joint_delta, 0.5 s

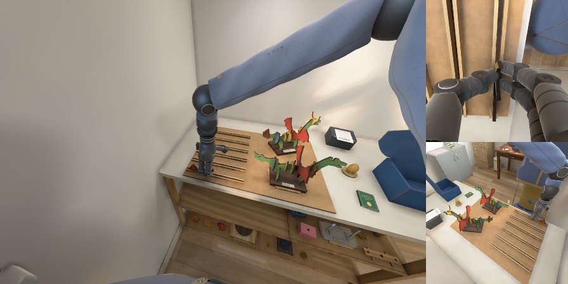R joints 119 1 -114 116 -57 17 23, 544 172 48, -1 0 -100, -100 -1 1, 0, tips 0 -10 176, 15 12 178, -15 12 177. Torso joints 574. Base. Camera 138 23 580, 73 23 -64, 29 -96 0

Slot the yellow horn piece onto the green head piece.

R543544526519482549542500t500527484i500478489m500479490 B500500500
